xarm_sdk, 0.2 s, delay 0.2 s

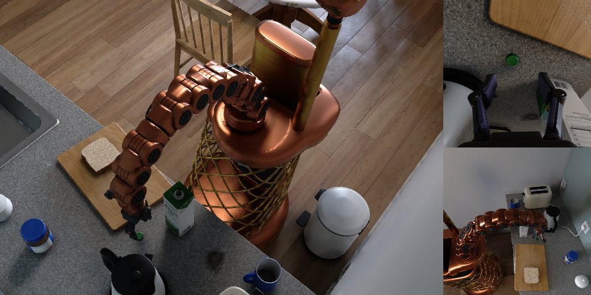R 641 41 73, 0 10 -99, -98 -20 -2, 68. Camera 1008 565 1524, -44 -30 -84, -64 77 6
arm.set_servo_cartesian([640.7, 41.1, 72.7, -178.7, 5.8, -78.3])
arm.set_gripper_position(600)

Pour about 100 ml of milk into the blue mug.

arm.set_servo_cartesian([590.4, 47.4, 97.4, -177.3, 33.7, -83.6])
arm.set_gripper_position(780)
